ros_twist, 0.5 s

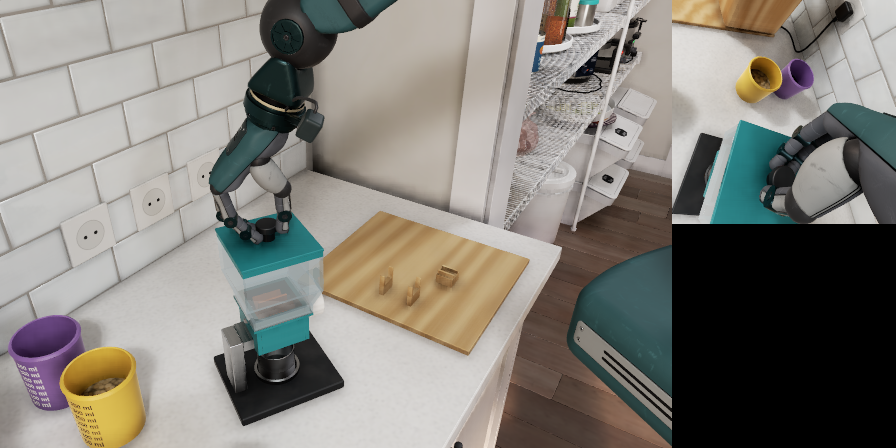R 380 434 254, -3 -32 -95, 38 87 -31, 18, tips 15 31 124, 21 63 125, 4 66 125. Base. Camera -183 580 613, 79 -33 -52, -38 -92 0

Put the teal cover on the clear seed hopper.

twist: {linear: {x: 0.003, y: 0.005, z: 0.033}, angular: {x: 0.00, y: 0.00, z: 0.00}}
gripper: {position: 0.035}
thumb: {thumb_x: -0.001, thumb_y: -0.021, thumb_z: 0.002}
index: {index_x: 0.000, index_y: 0.019, index_z: 0.001}
middle: {middle_x: 0.000, middle_y: 0.019, middle_z: 0.000}
cmd_vel: {linear: {x: 0.000, y: 0.000}, angular: {z: 0.000}}
